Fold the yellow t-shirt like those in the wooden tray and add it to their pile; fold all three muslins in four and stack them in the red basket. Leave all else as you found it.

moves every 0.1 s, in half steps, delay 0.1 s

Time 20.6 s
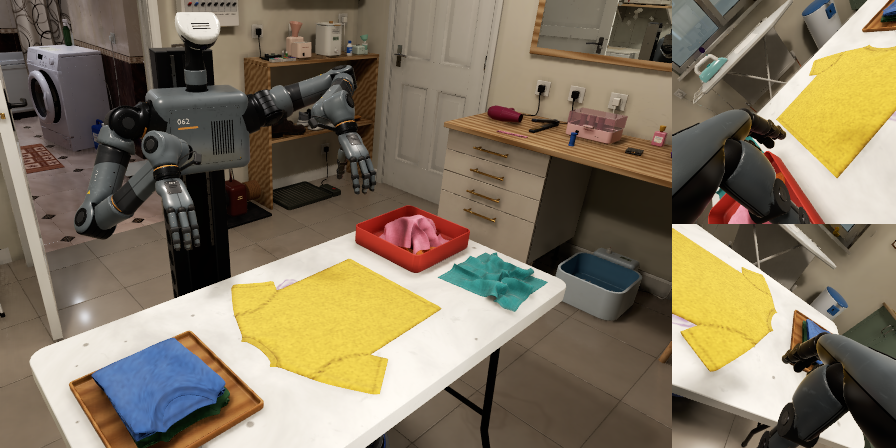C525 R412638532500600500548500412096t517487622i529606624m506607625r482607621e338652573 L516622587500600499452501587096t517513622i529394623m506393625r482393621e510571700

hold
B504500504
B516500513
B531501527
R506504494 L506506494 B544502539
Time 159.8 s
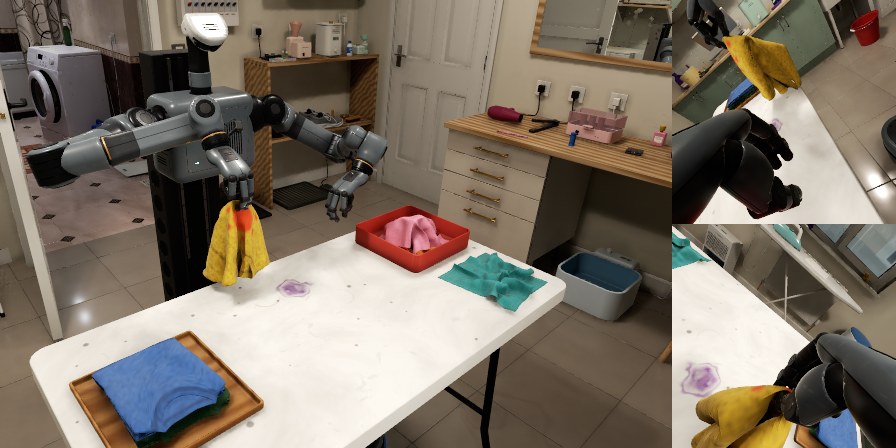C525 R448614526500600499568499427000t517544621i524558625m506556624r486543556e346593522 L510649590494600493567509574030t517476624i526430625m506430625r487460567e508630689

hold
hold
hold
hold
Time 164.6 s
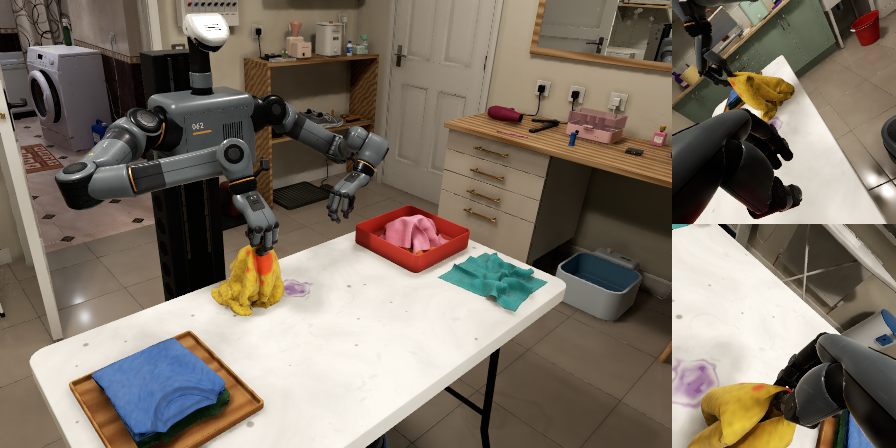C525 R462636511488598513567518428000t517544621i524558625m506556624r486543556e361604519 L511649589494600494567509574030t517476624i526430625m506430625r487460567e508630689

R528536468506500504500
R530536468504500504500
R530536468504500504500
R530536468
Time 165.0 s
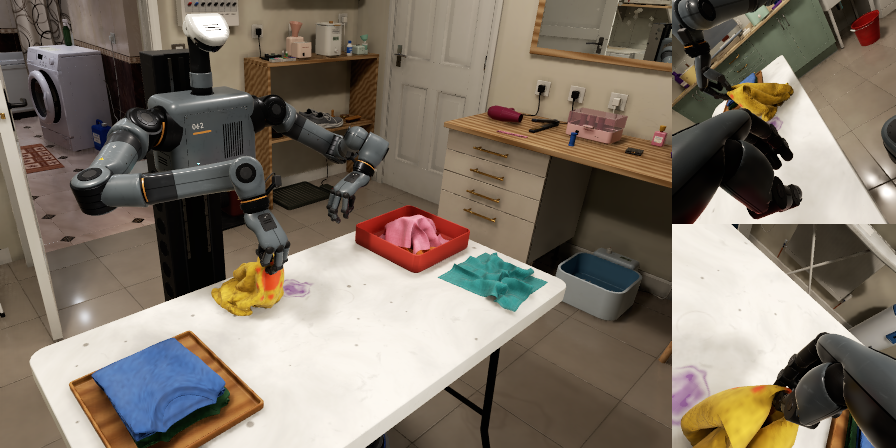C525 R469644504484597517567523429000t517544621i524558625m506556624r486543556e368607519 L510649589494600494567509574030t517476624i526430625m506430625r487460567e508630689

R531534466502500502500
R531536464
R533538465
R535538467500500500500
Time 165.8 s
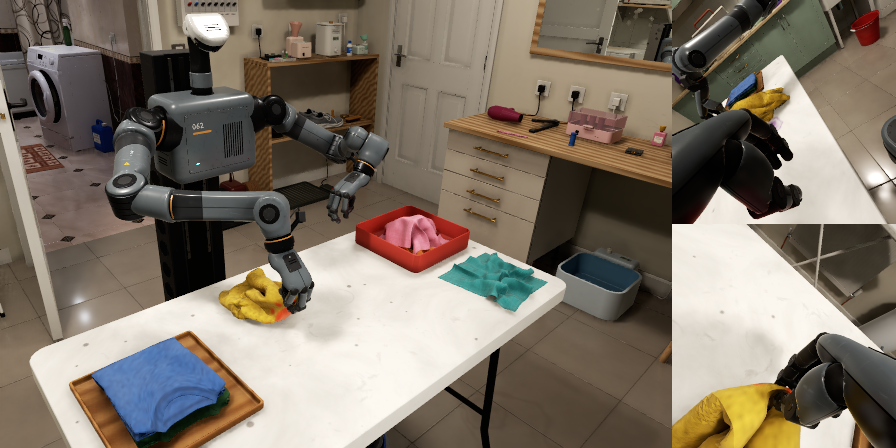C525 R482660490481596520566527430000t517544621i524558625m506556624r486543556e386610522 L511649589494600494567509574030t517476624i526430625m506430625r487460567e508630689

R526526472
R524522472
R524522472
R524522474
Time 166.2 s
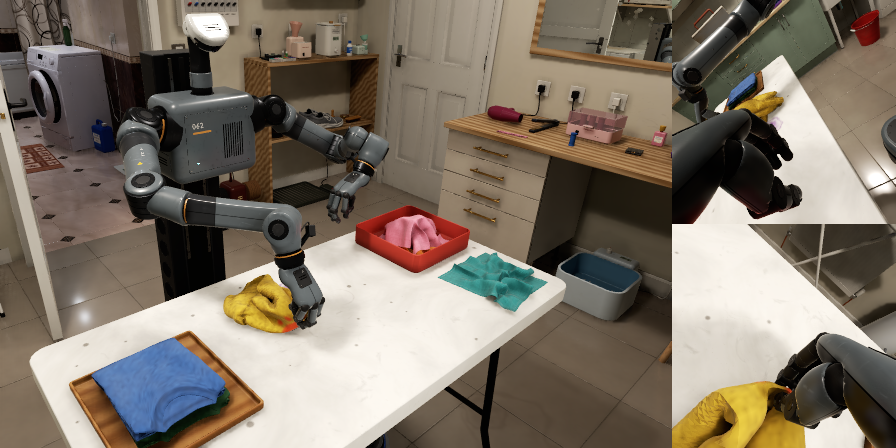C525 R488665484481596520566528430000t517544621i524558625m506556624r486543556e395611525 L510649589494600494567509574030t517476624i526430625m506430625r487460567e508630689

R524520474
R522518476
R520514478
R512508486
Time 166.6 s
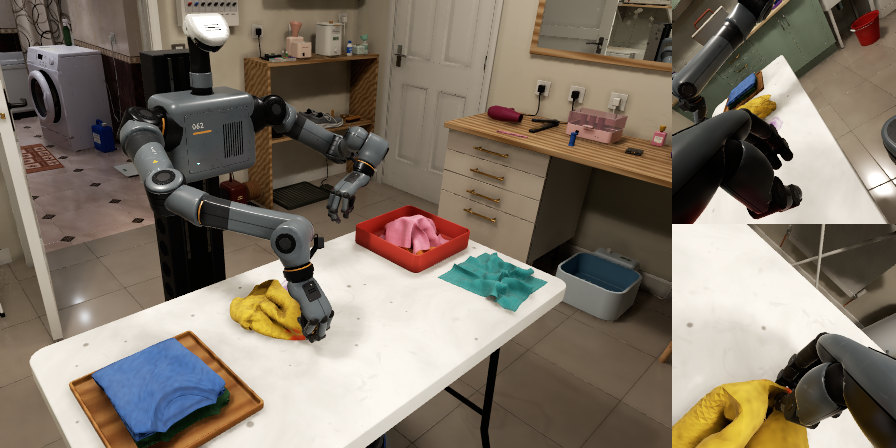C525 R493670479481596520566528430000t517544621i524558625m506556624r486543556e405610529 L511649589494600494567509574030t517476624i526430625m506430625r487460567e508630689

hold
hold
hold
hold
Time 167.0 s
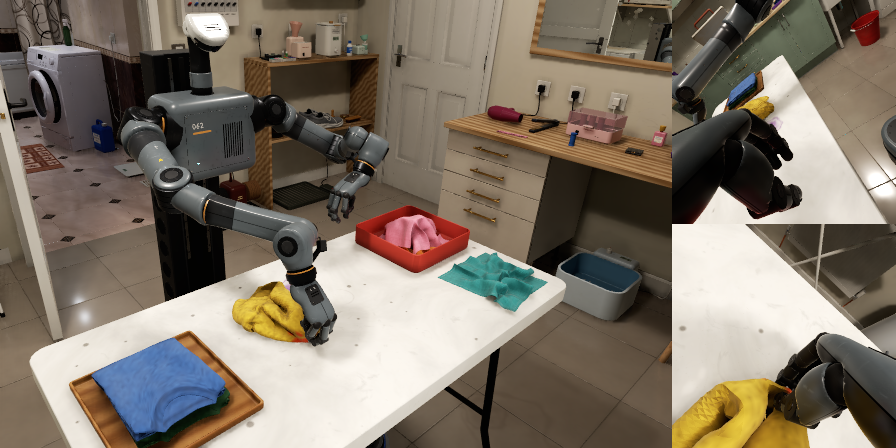C525 R494670477481596520566527430000t517544621i524558625m506556624r486543556e409609531 L510649589494600494567509574030t517476624i526430625m506430625r487460567e508630689

hold
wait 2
R502500498 L498498500502494498500
Rt502512495i499490496m500493497r500499502 L498496498502488498500
R504498498t501499500i500498499m500500499r500499505 L496496496504486498500
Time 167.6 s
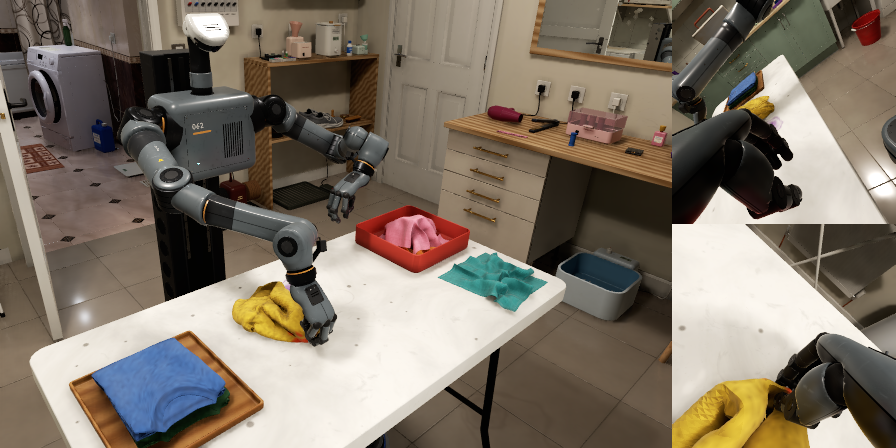C525 R494671477481596520566527430000t517544621i524558625m506556624r486543556e409609531 L510649589495600494565508575030t517476624i526430625m506430625r487460567e508630689

R502496496t500491502i500501500m500503501r500497507 L492496494504486498500
R502496496t500485502i501506500m500509501r500499506 L492496492504486496500
R502496496t499489502i500503500m500505501r500499505 L490496492504486496500
R502496498t500490501i501507500m500508500r500500504 L488494490502486498500
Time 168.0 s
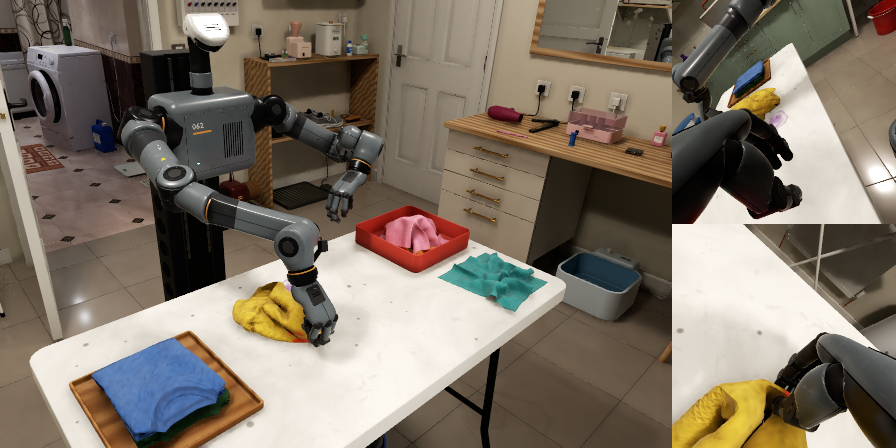C525 R494670477481596520566527430007t517536623i525559625m506559624r487541563e411609532 L509649588497600497557504582030t517476624i526430625m506430625r487460567e508629690

R502496500t500498500i500502500m500502500 L488494490502486498500
R500494500t500494500i501507500m500506500 L488494490504486496500
R500492500t500499500i500502500m500501500 L488494488504484496500
R498486500t500495500i501505500m500505500 L482494482502480498500
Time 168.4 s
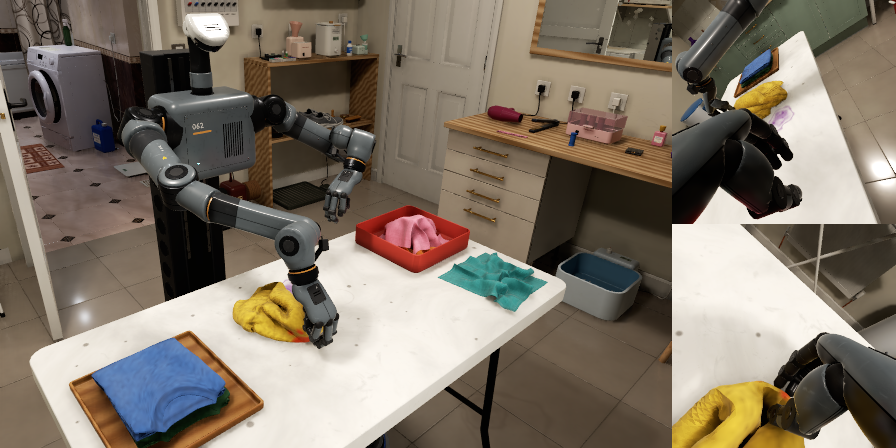C525 R495669476481596520566527430021t517528624i525565625m506566625r487541567e412608533 L507647586499600499548501588030t517476624i526430625m506430625r487460567e509629689

R498476500498500498500t500498500i500502500m500502500 L478496476500474500500
R494462500496500496500t500496500i500504500m500504500 L472494470500472500500
R492450500496502496500t500498500i500502500m500502500 L469494464500472500500
R492444498t500497500i500502500m500502500 L465494459500472500500
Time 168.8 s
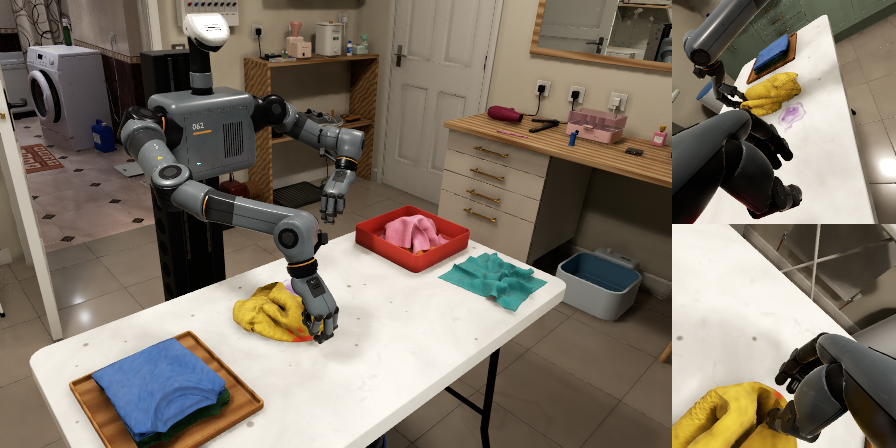C525 R495664476483597518567525430029t517524624i526570625m506570625r487541567e408607530 L503646581500600500532500595030t517476624i526430625m506430625r487460567e509629687

R492444498498500498500i500502500m500502500 L467494457500470500500
R492450500496498496500 L467494459498470500500
R488458500e472484484 L469494464498472500500
R484468502500498498500 L472494470500478498500
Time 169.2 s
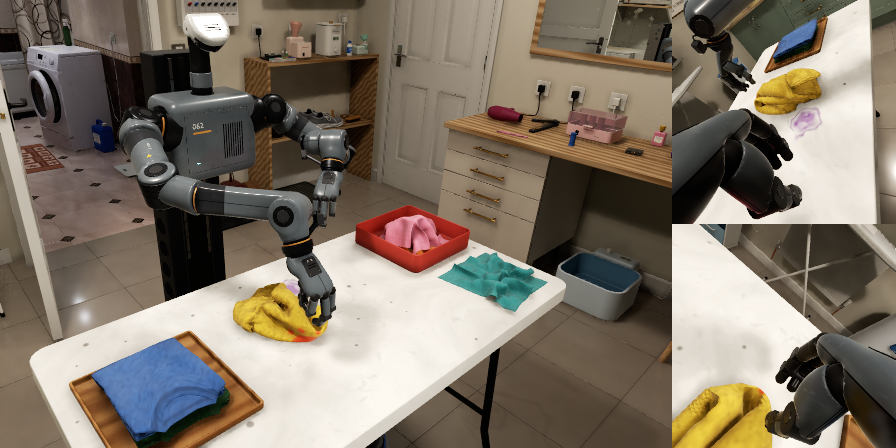C525 R493652476485598515567521429035t517522624i526572625m506572625r487541567e402605526 L495645572500600500510500599030t517476624i526430625m506430625r487460567e510632678

R482474504500496500500 L474496472500482498500
R474482508500494500500 L476496472500482500500
R468480511500492500500 L478496474500484500500
R458482517502492500500 L476496476500484500500
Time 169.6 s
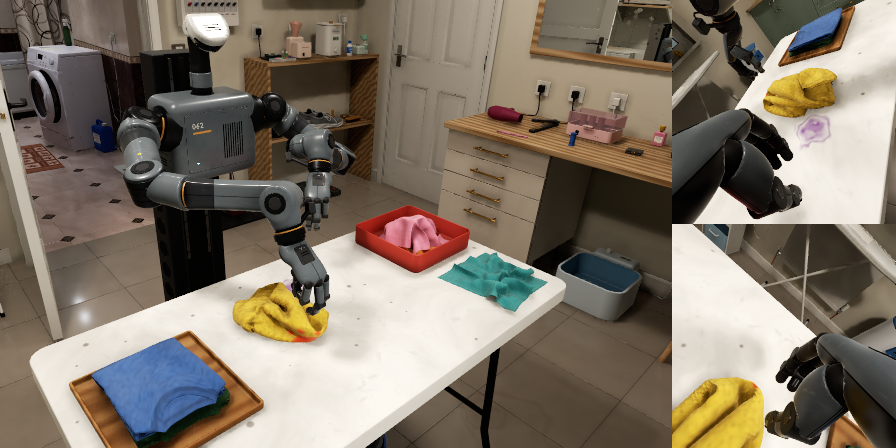C525 R489647477486598514569520431035t517521624i526573625m506573625r487541567e396603523 L490644566500600500495500600030t517476624i526430625m506430625r487460567e510633669

R452482523502494500500 L476496476500484500500
R446484527502494502500 L478496476498484500500
R442486529500492502500 L480496476500484500500
R435488533500494500500 L480498478500484500500
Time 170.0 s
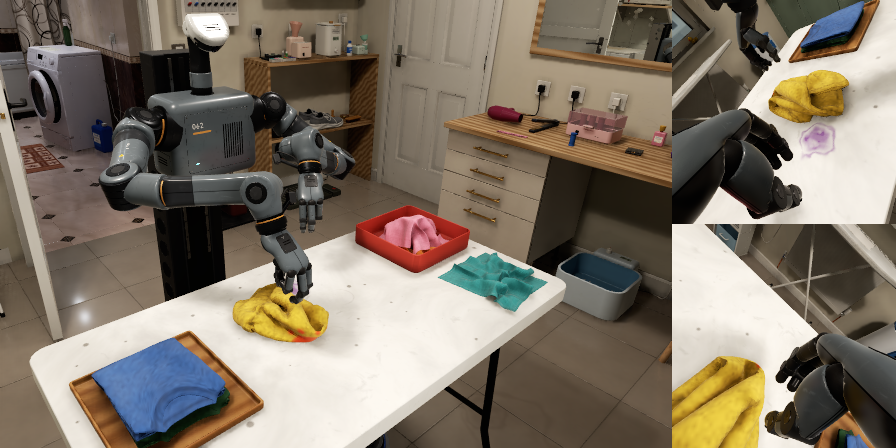C525 R479643481485598514573520434035t517521624i526573625m506573625r487541567e383604520 L485643560500600500483500598030t517476624i526430625m506430625r487460567e509634661

R429488537502494500500e418492495 L482496480500484500500
R423490539502494502500 L482496482500484498500
R419492541502494502500 L482496482500484498500
R417496543502492500500 L484496482498482500500
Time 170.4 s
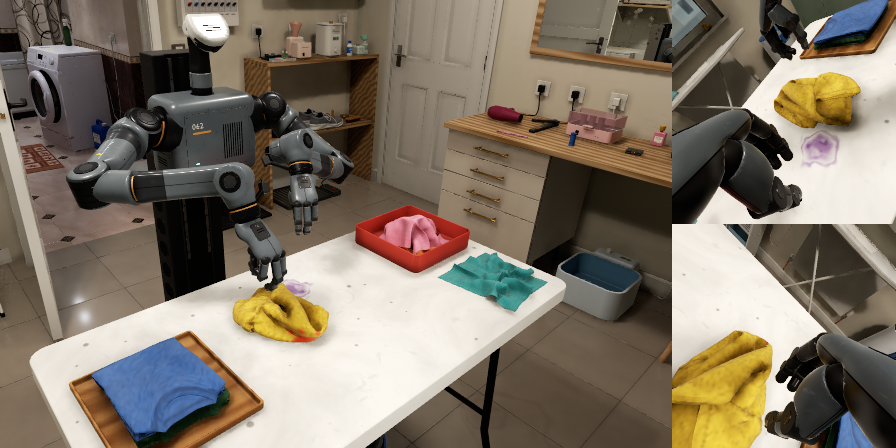C525 R464640489484598512576520438035t517521624i526573625m506573625r487541567e365603518 L481643556500600500471500596030t517476624i526430625m506430625r487460567e507635653

R419498541502492500500 L486498486500484500500
R448498527 L490500492500492500500
hold
R502500502
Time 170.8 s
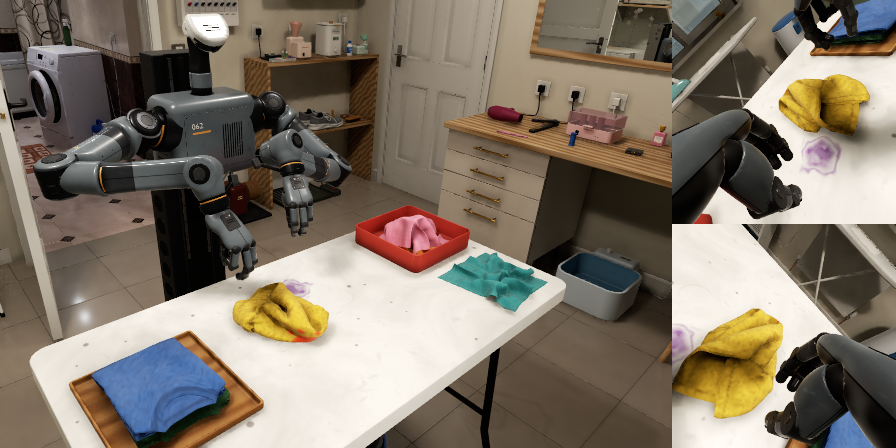C525 R448639496484598511579519441035t517521624i526573625m506573625r487541567e348599521 L478642552500600500461500592030t517476624i526430625m506430625r487460567e506635648

hold
R500500500
hold
R498500500
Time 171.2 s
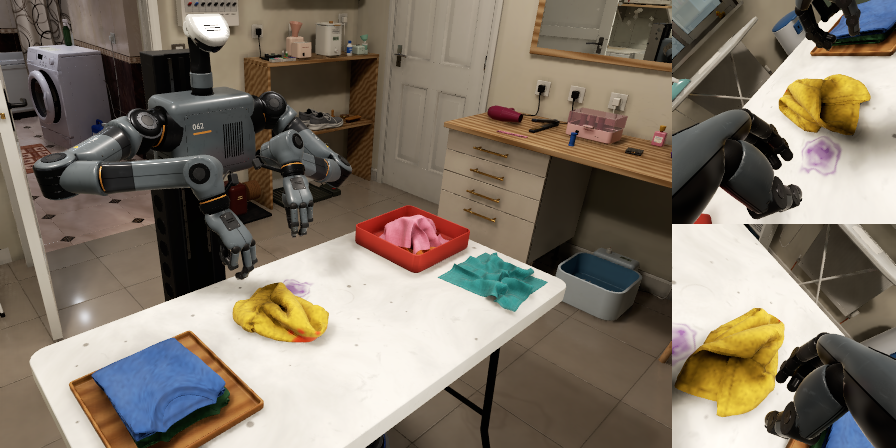C525 R449640497484598512578520441035t517521624i526573625m506573625r487541567e348599521 L478642552500600500461500592030t517476624i526430625m506430625r487460567e506635648

R498500498
hold
hold
hold
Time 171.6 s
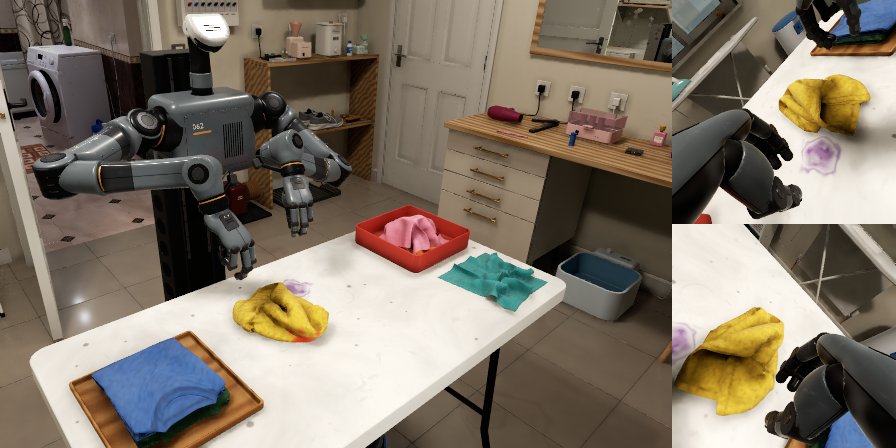C525 R448640496484598512578520441035t517521624i526573625m506573625r487541567e348599521 L478642552500600500461500592030t517476624i526430625m506430625r487460567e506635648

R500504520494488494500i500499500 L516496508500502500500
R499510540490474488500m500499500 L532492518500506500500
R497514550486468486500 L538490523500508500500
R495514550486468486500t500501500 L538490521500508500500
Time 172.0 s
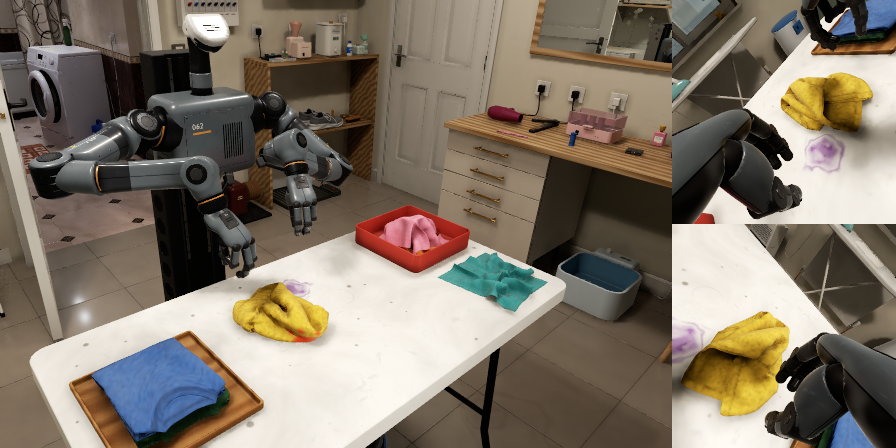C525 R448641500487599507584515448035t517521624i526572625m506573625r487541567e344599523 L482642554500600500463500593030t517476624i526430625m506430625r487460567e507635651

R497516546488468486500m500499500 L538492519500508500500
R499516542488470486500 L536492517500508500500
R499516540488470486500t500501500i500499500 L534494517500506500500
R499516538486468486500 L532492514500506500500
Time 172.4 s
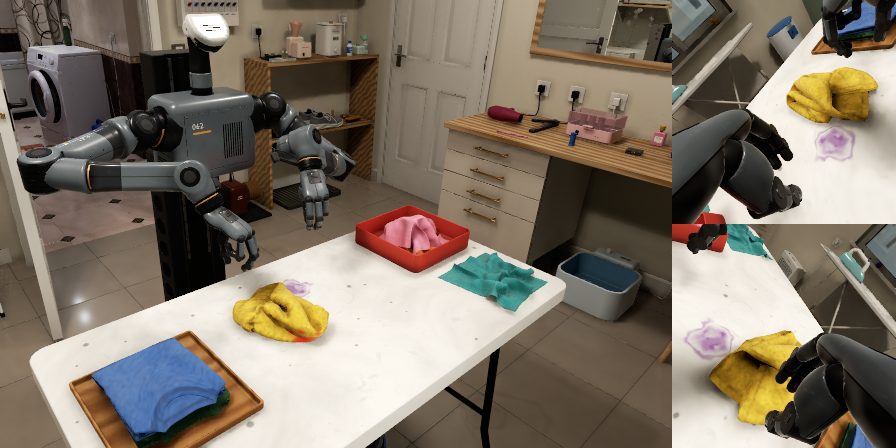C525 R448644510497600495595501469033t517522624i526572625m506571625r487541567e336598526 L490640558500600500469500595030t517476624i526430625m506430625r487460567e509634658

R501516534486468486500t500504499i500498499m500498499r500500499e476488514 L532492514500508500500
R504516530488470486500t500501500i500499500m500499500r500499500 L530492512500508500500
R508516528488470486500t500504500i500498500m500498500r500500499 L528492510500508500500
R508518524486468488500t500499500i500500501m500500501r500500501 L526492508500508500500
